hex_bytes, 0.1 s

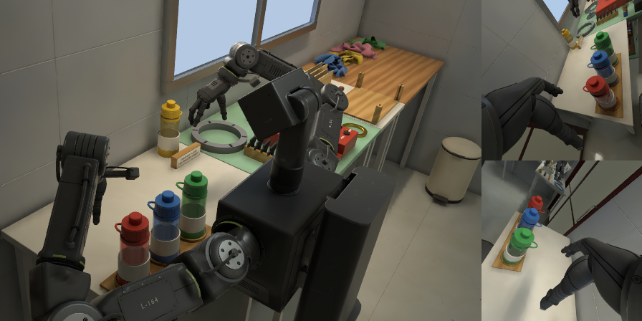R -6 633 1255, 0 100 0, -83 0 -55, 81, tips 13 -11 103, 20 89 104, 5 90 105, -9 34 55, -18 33 50. L -209 624 810, 0 100 0, 23 0 -97, 81, tips 13 11 103, 20 -86 105, 5 -90 105, -8 -34 56, -18 -33 50. Base. Camera 1736, 7 51 86, 99 -13 0

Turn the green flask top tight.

done
